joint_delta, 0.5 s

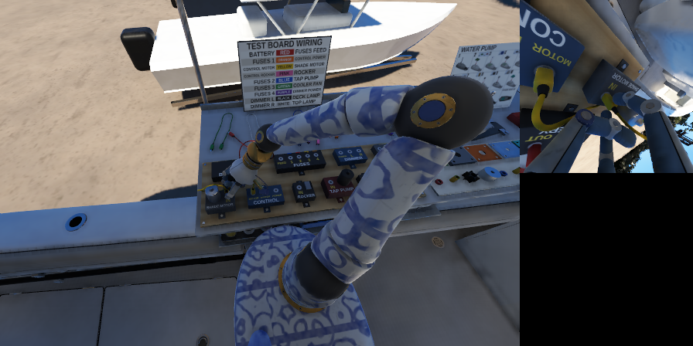R joints 56 30 80 133 3 33 -80, 352 196 77, -7 52 -85, -12 84 53, 29, tips 0 28 102, 17 10 147, -17 10 146. Torso joints 535. Base. Head -8 55. Camera 12 141 648, 57 -8 -82, -14 -99 0

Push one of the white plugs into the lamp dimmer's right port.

R537295600323519755594499i499500499m500500500 B500500500 E500499
